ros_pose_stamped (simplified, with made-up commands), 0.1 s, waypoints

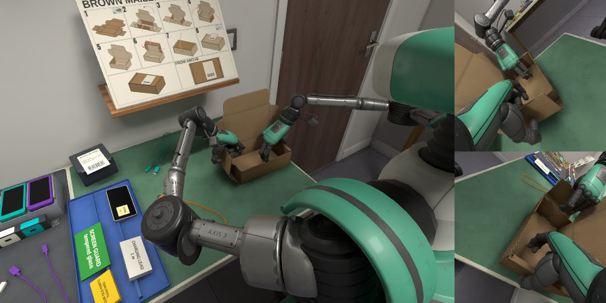R 506 -96 871, 0 -10 -99, 5 99 -10, 61, tips 15 9 124, 24 88 125, 6 83 125, -10 40 62, -21 39 56. L 526 102 925, 0 0 -100, 5 100 0, 28, tips 17 -16 107, 17 -75 108, 6 -44 75, -10 -40 66, -22 -40 60. Base. Camera -32 432 1502, 66 -39 -64, -52 -86 -2
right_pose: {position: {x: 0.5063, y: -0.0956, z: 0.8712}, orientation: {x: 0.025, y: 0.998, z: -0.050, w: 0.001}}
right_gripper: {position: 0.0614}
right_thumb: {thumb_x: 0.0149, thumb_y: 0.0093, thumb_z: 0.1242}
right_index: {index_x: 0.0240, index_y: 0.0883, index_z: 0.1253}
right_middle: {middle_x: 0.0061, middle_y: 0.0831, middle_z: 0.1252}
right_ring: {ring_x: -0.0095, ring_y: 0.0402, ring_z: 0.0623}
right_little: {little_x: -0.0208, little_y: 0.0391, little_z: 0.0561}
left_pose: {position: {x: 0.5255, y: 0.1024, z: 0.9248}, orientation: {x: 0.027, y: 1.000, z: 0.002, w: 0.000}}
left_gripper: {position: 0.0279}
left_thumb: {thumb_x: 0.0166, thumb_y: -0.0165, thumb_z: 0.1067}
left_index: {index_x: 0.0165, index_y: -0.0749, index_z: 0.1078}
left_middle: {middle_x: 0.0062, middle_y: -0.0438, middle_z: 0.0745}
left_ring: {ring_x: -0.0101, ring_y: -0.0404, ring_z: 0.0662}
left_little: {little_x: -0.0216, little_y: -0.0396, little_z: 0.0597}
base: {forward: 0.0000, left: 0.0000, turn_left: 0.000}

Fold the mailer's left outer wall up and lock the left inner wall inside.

right_pose: {position: {x: 0.5056, y: -0.0964, z: 0.8635}, orientation: {x: 0.024, y: 0.998, z: -0.063, w: 0.000}}
right_gripper: {position: 0.0578}
right_thumb: {thumb_x: 0.0149, thumb_y: 0.0113, thumb_z: 0.1242}
right_index: {index_x: 0.0239, index_y: 0.0861, index_z: 0.1255}
right_middle: {middle_x: 0.0062, middle_y: 0.0835, middle_z: 0.1247}
right_ring: {ring_x: -0.0095, ring_y: 0.0402, ring_z: 0.0608}
right_little: {little_x: -0.0202, little_y: 0.0388, little_z: 0.0557}
left_pose: {position: {x: 0.5244, y: 0.0774, z: 0.9288}, orientation: {x: 0.027, y: 0.997, z: 0.068, w: -0.001}}
left_gripper: {position: 0.0244}
left_thumb: {thumb_x: 0.0174, thumb_y: -0.0203, thumb_z: 0.1058}
left_index: {index_x: 0.0161, index_y: -0.0745, index_z: 0.1080}
left_middle: {middle_x: 0.0062, middle_y: -0.0438, middle_z: 0.0747}
left_ring: {ring_x: -0.0102, ring_y: -0.0403, ring_z: 0.0652}
left_little: {little_x: -0.0206, little_y: -0.0385, little_z: 0.0598}
base: {forward: -0.0001, left: -0.0001, turn_left: 0.000}
